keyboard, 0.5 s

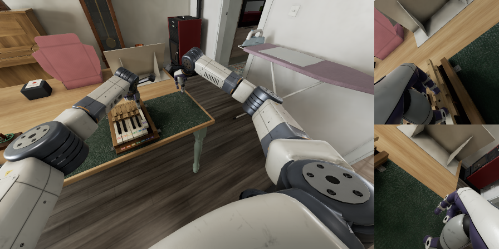R -41 397 659, -1 100 1, -47 -1 88, 28, tips 15 17 124, 15 76 125, 6 43 74, -9 41 66, -21 39 59. L -269 435 572, -1 100 1, 48 1 -88, 17, tips 15 -23 124, 15 -66 126, 6 -45 63, -10 -43 56, -22 -42 51. Base. Camera 1300, 0 72 69, 100 0 0

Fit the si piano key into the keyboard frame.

R> d10 w3 x1 L> d7 f8 w4 x15
